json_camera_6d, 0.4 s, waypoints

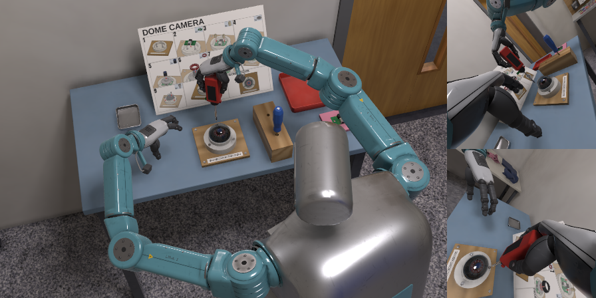R -29 -183 1696, 4 58 81, -95 -22 20, 36, tips 15 22 124, 23 73 125, 7 73 125. L -167 -23 1676, 26 30 92, -53 84 -12, 90, tips 15 6 125, 24 -99 126, 6 -100 125. Base. Camera 1487, -4 -59 -81
{"right": {"position": [-0.029, -0.183, 1.696], "rotation": [-0.295, 0.784, -0.546, -0.955, -0.218, 0.203], "gripper": 0.036, "thumb": [0.015, 0.022, 0.124], "index": [0.023, 0.073, 0.125], "middle": [0.007, 0.073, 0.125]}, "left": {"position": [-0.167, -0.023, 1.676], "rotation": [0.807, 0.459, -0.372, -0.533, 0.837, -0.122], "gripper": 0.090, "thumb": [0.015, 0.006, 0.125], "index": [0.024, -0.099, 0.126], "middle": [0.006, -0.100, 0.125]}, "base": [0.000, 0.000, 0.000]}

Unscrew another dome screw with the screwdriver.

{"right": {"position": [-0.045, -0.165, 1.637], "rotation": [-0.295, 0.784, -0.545, -0.955, -0.218, 0.203], "gripper": 0.021, "thumb": [0.017, 0.049, 0.117], "index": [0.022, 0.058, 0.122], "middle": [0.006, 0.060, 0.121]}, "left": {"position": [-0.168, -0.022, 1.675], "rotation": [0.807, 0.456, -0.375, -0.531, 0.839, -0.123], "gripper": 0.089, "thumb": [0.015, 0.005, 0.125], "index": [0.023, -0.100, 0.125], "middle": [0.006, -0.100, 0.126]}, "base": [0.000, 0.000, -0.001]}
